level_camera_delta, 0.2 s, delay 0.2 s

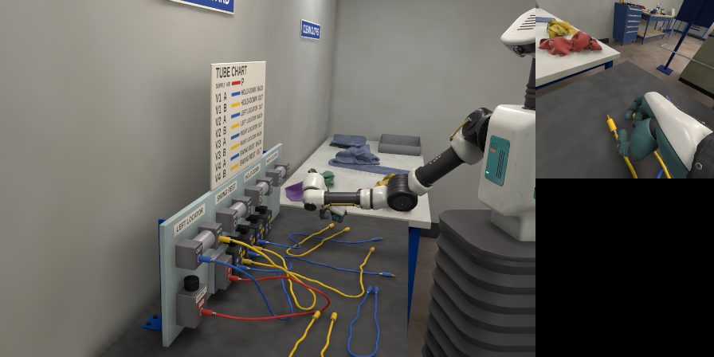R 267 627 1719, -6 90 43, 99 0 14, 10, tips 18 29 107, 18 65 107, 7 43 74, -10 41 66, -22 39 59. Base. Camera 1510, 1 26 96, 100 -3 0

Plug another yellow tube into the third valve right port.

R495525509500502500501t500499500i500500500m500500500r500499500l500500499 B500500500
